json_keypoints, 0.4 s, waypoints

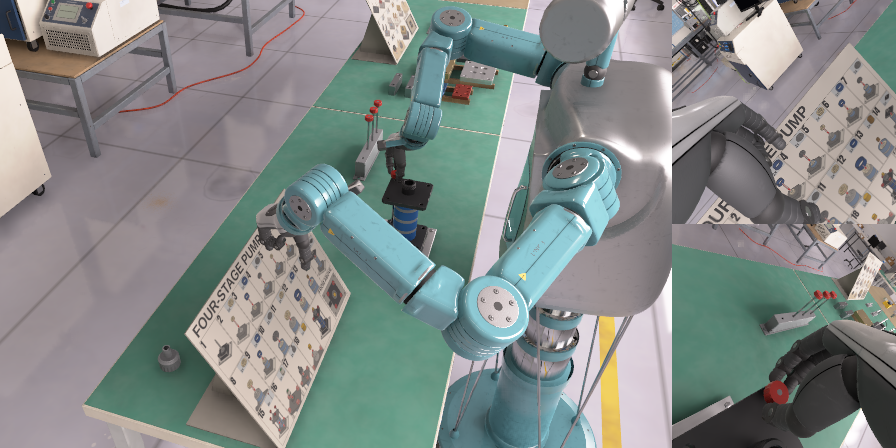R 419 -97 989, 0 0 -100, 46 -89 0, 19, tips 13 30 124, 24 65 125, 6 64 125. L 506 386 1108, -5 -13 -99, -94 34 0, 44, tips 15 -6 124, 15 -87 125, 6 -44 74. Base. Camera 191 1106 1783, 24 -75 -62, -95 -30 0
{"right": {"points": [418.9, -97.1, 1108.9, 410.3, -79.7, 988.9, 428.2, -114.4, 988.9], "thumb": [13.2, 30.1, 123.8], "index": [24.0, 64.7, 124.8], "middle": [5.7, 63.7, 125.2]}, "left": {"points": [512.0, 401.4, 1226.8, 475.7, 396.9, 1108.0, 536.2, 374.8, 1107.9], "thumb": [14.8, -6.1, 124.4], "index": [14.7, -87.3, 125.5], "middle": [6.4, -43.6, 74.1]}, "base": [0.0, 0.0, 0.000]}

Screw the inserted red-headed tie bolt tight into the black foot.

{"right": {"points": [420.7, -97.6, 1116.0, 401.5, -84.9, 996.0, 439.9, -111.2, 996.0], "thumb": [13.1, 27.1, 123.9], "index": [24.1, 68.1, 124.8], "middle": [5.7, 68.3, 124.9]}, "left": {"points": [512.1, 401.7, 1226.5, 476.0, 397.0, 1107.8, 536.1, 375.1, 1107.6], "thumb": [14.8, -6.2, 124.4], "index": [14.7, -87.5, 125.5], "middle": [6.4, -43.4, 73.7]}, "base": [0.1, 0.1, 0.000]}
